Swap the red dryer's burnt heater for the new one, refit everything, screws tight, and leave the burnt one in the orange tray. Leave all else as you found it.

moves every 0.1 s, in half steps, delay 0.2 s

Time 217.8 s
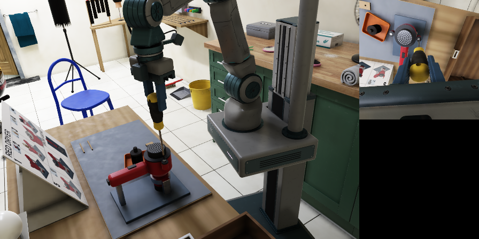C528 R480581417500600500579500438031e527518491

R500500502500374500500
R500500502500374500500
R498500502502376500500e482504509
R498500502502376500500
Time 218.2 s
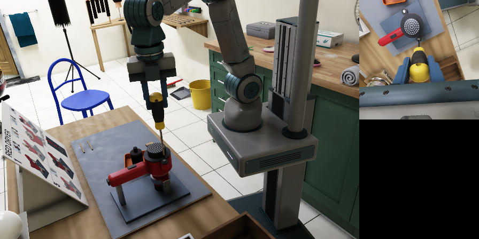C528 R480581418500600500594500534031e525518493

R498500500500374498500
R500498500500374498500
R498498500500374500500
R498500500500384500500
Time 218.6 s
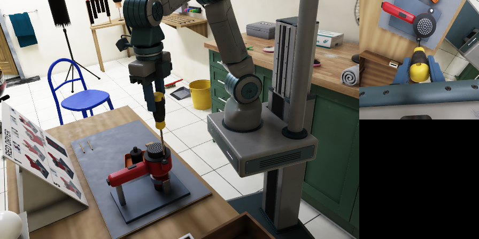C528 R479581418500600500543500590031e522519494

R500508500500424500500
R500516500500478500500
R502514500500544500500
R502506502500596500500
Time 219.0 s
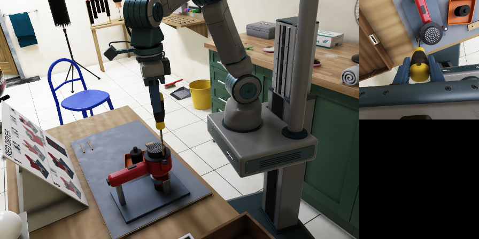C528 R479582418499600500478500597031e519520496

R502506500500622500500
R502504500500626500500
R502504500500626500500
R500504500500628500500
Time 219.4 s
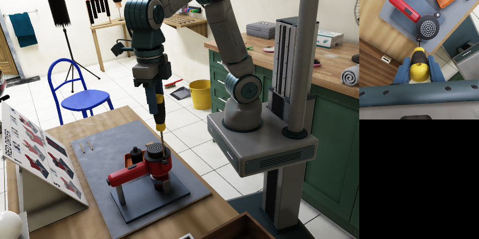C528 R479582418499600500542500591031e522519495

R500504500500628500500
R500504498500628500500
R500504498500628500500
R500504498500628500500
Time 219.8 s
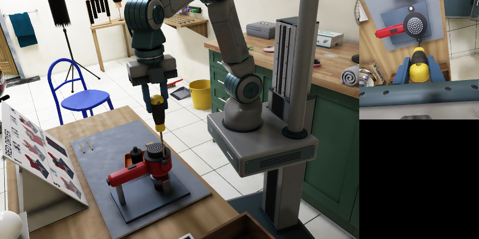C528 R479582418500600500597500524031e525518493

R500504500498628500500
R500504500498626500500
R500504498500626500500
R498504498500628500500
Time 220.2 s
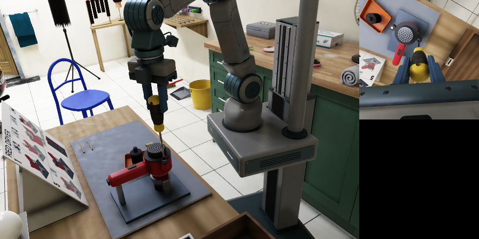C528 R480582418500600500572500430031e527518491

R498504498500628500500
R498504500500628502500
R498504500500628502500
R498506500500628502500
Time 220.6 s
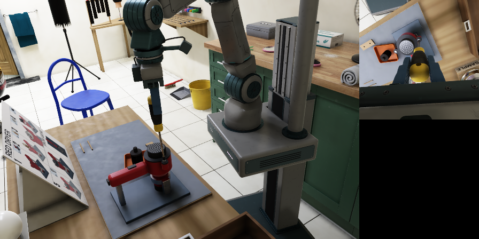C528 R479582417500600500502500400031e528518490

R498504502500628502500
R498504502500626500500
R498506502500626500500
R500506502500620500500
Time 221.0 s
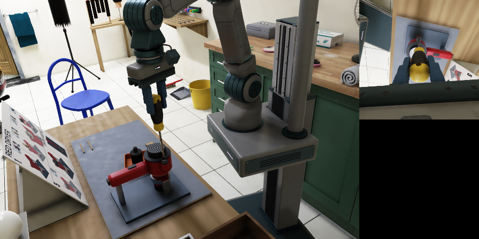C528 R479582417500600500423500437031e529518489

R500506500502578500500
R500504500502532500500
hold
hold
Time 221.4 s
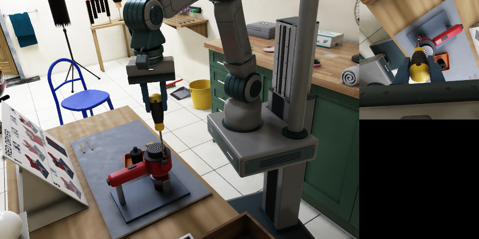C528 R479582417500600500400500499031e530518488

R500496502
R500488500500492500500
R500488500500452500500
R502494500500406500500
R500498500502380498500
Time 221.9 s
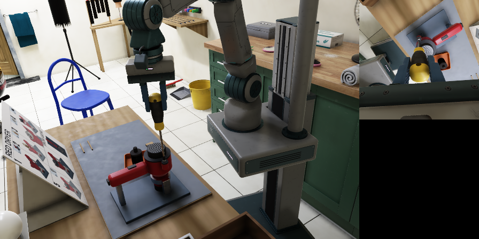C528 R479581417500600500400500497031e531518488

R502500500502374498500e487500506
R502500500500374498500
R500500500498376498500
R502498500500376498500
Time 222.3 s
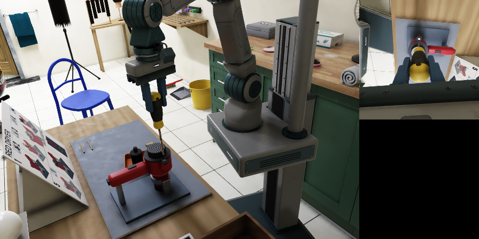C528 R479581417500600500438500421031e529518490

R502498500500374500500
R502498502500374500500
R502500502500374500500
R500500502500374500500
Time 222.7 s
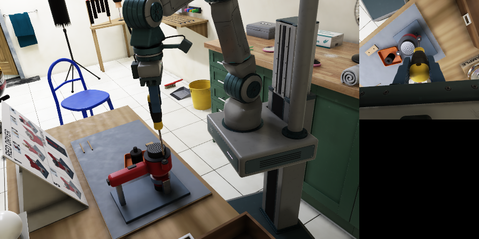C528 R480581417500600500512500401031e528518490

R500500502500374500500
R500500502502376498500
R500500502502376498500
R498498502500374500500
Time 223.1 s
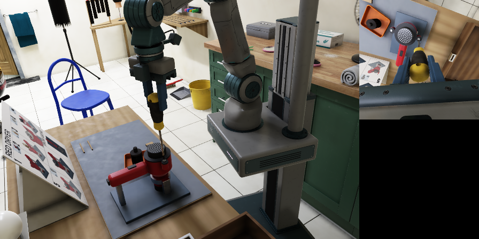C528 R480581417500600500590500457031e526518492

R498498502498374500500
R500500502500374500500
R498500500500374500500
R498500500500374500500e480504510
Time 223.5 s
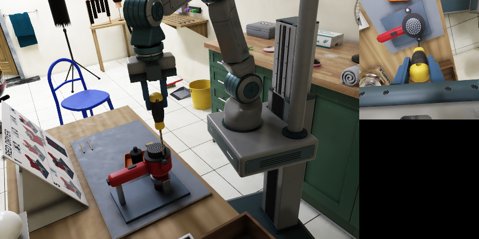C528 R479581418500600500590500544031e525518493

R498498502500376500500
R498500502500376500500
R500500498500382500500
R500500498500424500500
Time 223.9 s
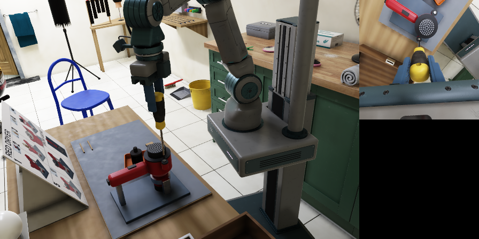C528 R479581418500600500532500595031e522519495

R498498500500470500500
hold
hold
R502510502500508500500
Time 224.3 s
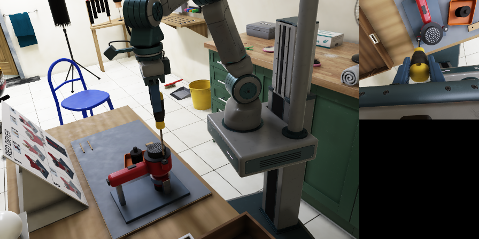C528 R479581418500600500477500597031e520519496

R502518502500518498500
R502514500500534500500
R502508500502552500500
R502508500502580500500
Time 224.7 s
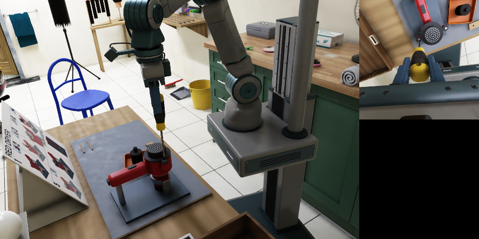C528 R479582418500600500482500598031e520519496

R500506502500604498500
R500506502500616498500
R502506500500618500500
R502506500500618500500
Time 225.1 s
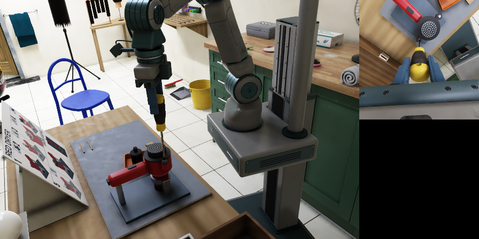C528 R479582418500600500544501590031e523518494

R502506500500618500500
R500506500500618498500
R500506498500618498500
R502506498500618500500
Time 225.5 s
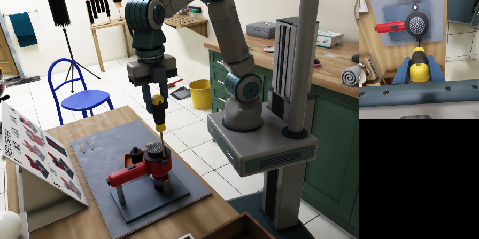C528 R480582418499600499593501537031e525518493

R502506498500618500500
R500506498500618500500
R498506498500618498500
R498506498500618498500
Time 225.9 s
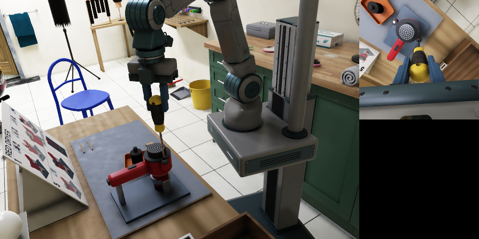C528 R480582418499600500590501456031e527518492

R500506500500618500500
R500506500500618500500
R500506500500618500500
R498506500500620500500
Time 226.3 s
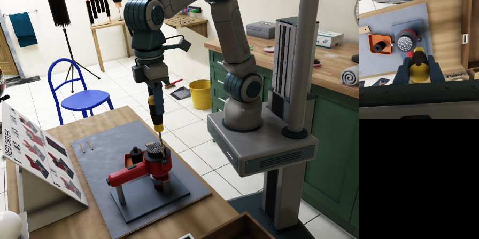C528 R480582417500600500528500404031e528518490

R498506500500614500500
R498506500500590500500
R500500500500460500500
hold
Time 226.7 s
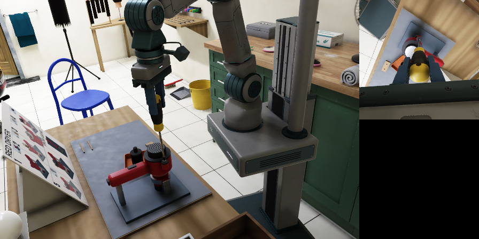C528 R479582417500600500450500414031e529518489

hold
hold
hold
R500502500500506500500
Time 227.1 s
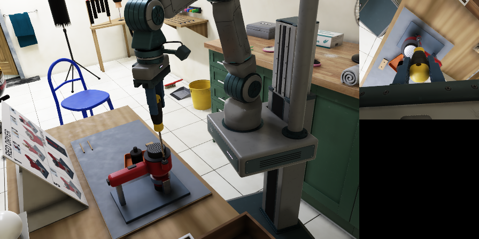C528 R479582417500600500465500406031e529518490

R500504500500514500500
R500504500500520500500
R500504500500524500500
R500504500500526500500
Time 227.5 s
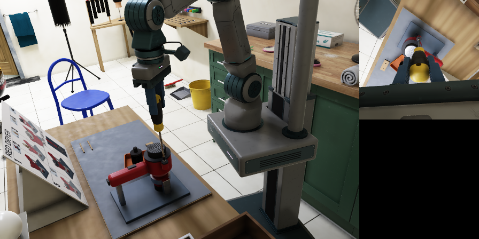C528 R480582417499600500457500410031e529518489

R500504500500524500500
hold
hold
hold
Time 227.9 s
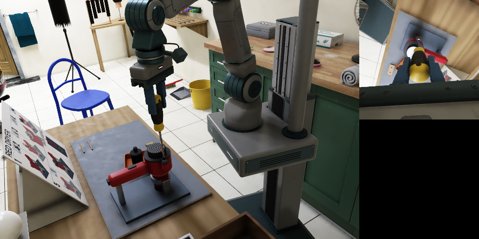C528 R480582417499600500446499416031e530518489

R498496500500494498507
R498484500500484498500
R500454500500486500500
R499426504
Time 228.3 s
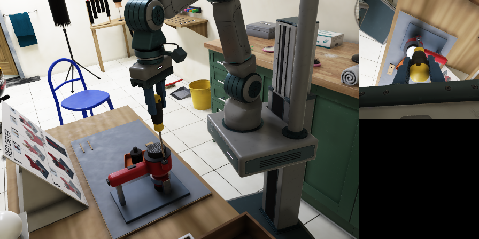C528 R479582417500600500448500414031e529518489

R490416512500502500500
R473426524500506498500
R450470542500510500500
R431514556500516500500
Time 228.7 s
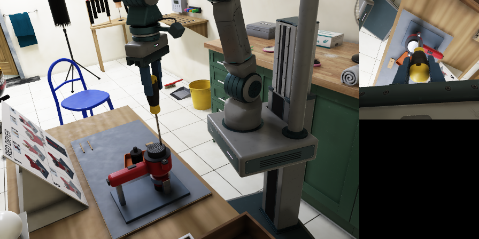C528 R477566419500600500451500413032e529518489

R423544563500518500500
R423552565500518500500
R425554563500518500500
R425552563500518500500
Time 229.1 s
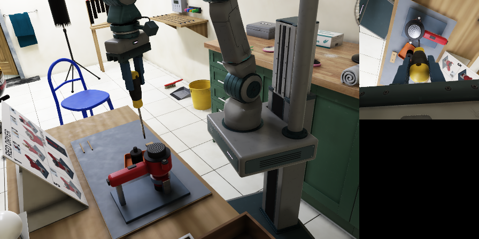C528 R462572431500600500441500419032e526518492

R423552563500518500500
R425554565500518500500
R425554563498516498500
R426554561495516495500
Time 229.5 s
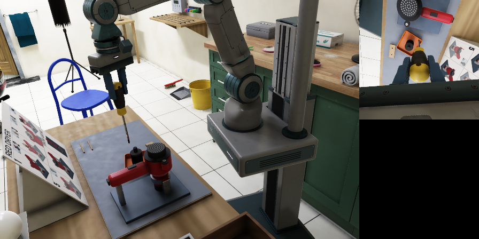C528 R446583444501600500431500428032e519520493

R426552560489514492500
R428552560482514488500
R428552558476512485500
R428552558477512483500
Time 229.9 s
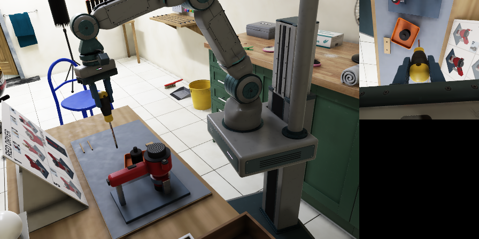C528 R433593455505600494424500434032e511523494

R428552558477512483500
R429552556475512483500
R428550558475512483500
R426550558477512483500
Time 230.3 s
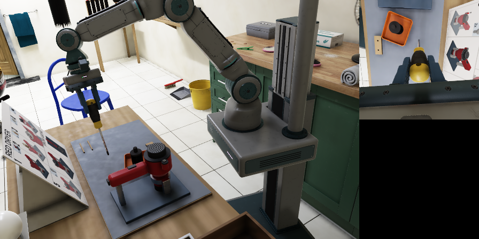C528 R418604467515596476419498441032e495531500

R429550556477512483500
R436552551478512486500
R454558540487508492500
R472562531498504498500
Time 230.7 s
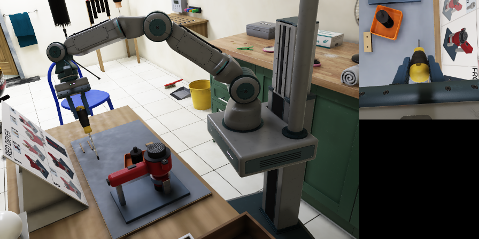C528 R403614479524588459414499449032e477547508

R478558532513500506500
R476554544524500513500
R473558546529500518500
R476562542529500518500e500498490
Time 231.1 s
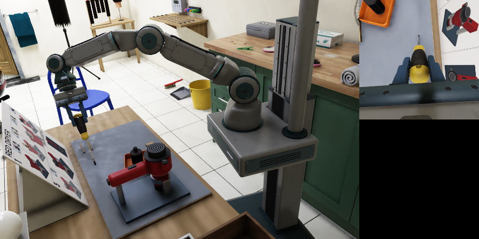C528 R396626487523588459413500451032e469559513

R478562541532500516500e500498488
R481564539532500516500e500500480
R482566531529498518500
R485564526529498518500
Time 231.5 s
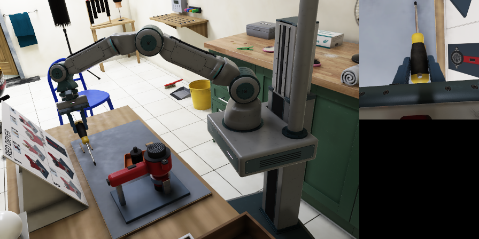C528 R390640497511598481413500451032e468560510

R490554523526500515500
R493544515521500510500
R497526508513498506500
R500508502506500503500
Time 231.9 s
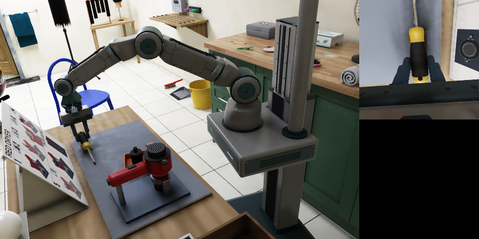C528 R388651501502600496413500451032e468560505

R500498500
hold
R500500500
R500504500
R500508502
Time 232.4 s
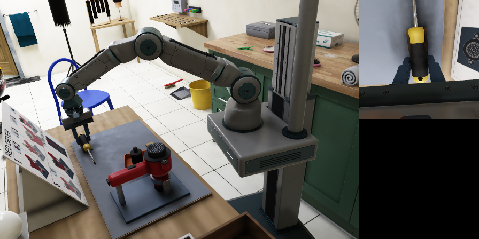C528 R388653502500600500413500451032e468560503

R500512502
R500512502
R500512500
R500500500
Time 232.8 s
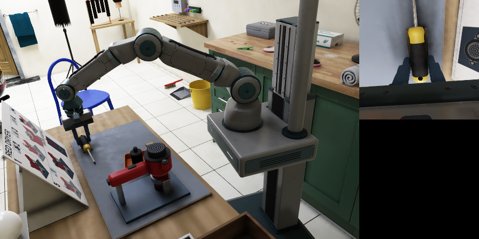C528 R388655502501600500413500451032e468561503

hold
hold
hold
hold
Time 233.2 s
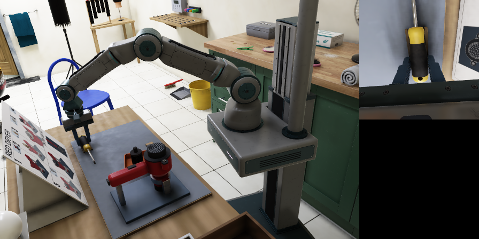C528 R388655502500600500413500451032e468561503

hold
R500500500500500500518
hold
hold
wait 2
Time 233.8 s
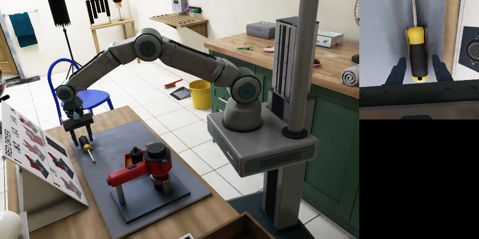C528 R388655502500600500413501451050e468561503

hold
R500474500
R502448500500500500503
R504428499498506502500
R511428498494512501504
R516438499490522500500
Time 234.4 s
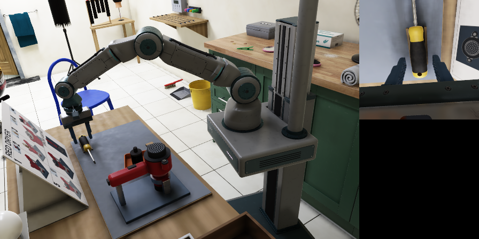C528 R388650502500600500413500451053e469559503

R523454498486528499505
R525468498486532499500
R525472498484534499505
R527472499484534499500
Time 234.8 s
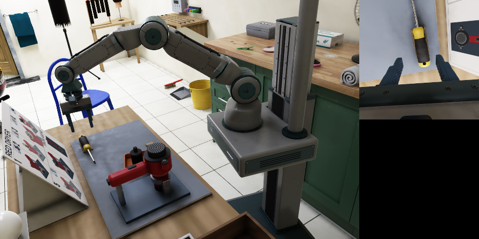C528 R391637501499600494407497464062e475551505

R527472497484532499505
R525472497486532499500
R523472496486532499504
R525472498484532499500
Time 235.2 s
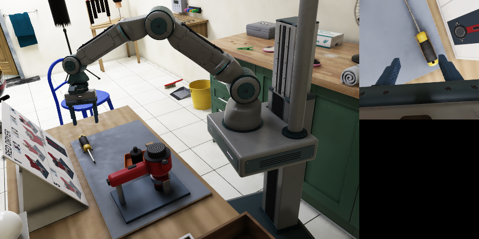C528 R396631501497598483401495487072e480544507

R525472498484532501505
R525472498486534501500
R525472498486534499505
R523472498484532499500
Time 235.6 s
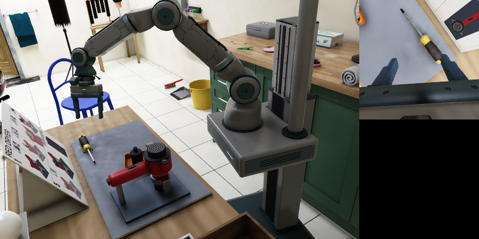C528 R401626500492596473401495511081e487537510

R523472498484532499504
R523472498486530499500
R519476497488526500500
R510486500492516501500
